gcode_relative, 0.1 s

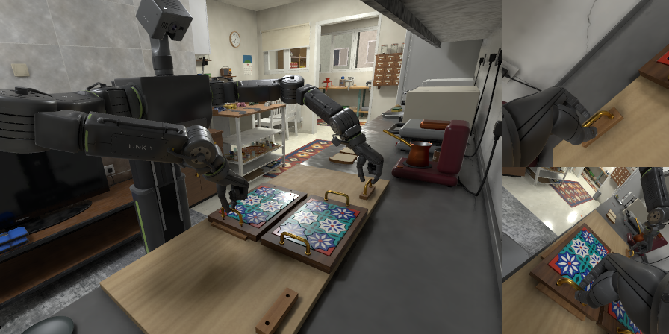R 440 -127 980, 3 -7 -100, 4 100 -7, 0, tips 13 29 105, 14 46 106, 5 37 58, -9 35 51, -18 34 47. L 671 265 965, 0 0 -100, -100 -1 0, 9, tips 13 -24 104, 13 -54 105, 5 -37 62, -8 -34 55, -18 -33 50. Base. Camera 844 -537 1294, -59 73 -34, 79 61 -5

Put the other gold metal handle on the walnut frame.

T1 G91 G1 X0.0 Y0.0 Z0.0 A0.0 B0.0 C0.0 S0.4
T2 G91 G1 X-0.3 Y1.6 Z-1.5 A0.0 B0.0 C0.0 S5.1
T2 M100 (thumb) 0.2 -3.5 0.0
T2 M100 (index) 0.2 3.4 -0.1
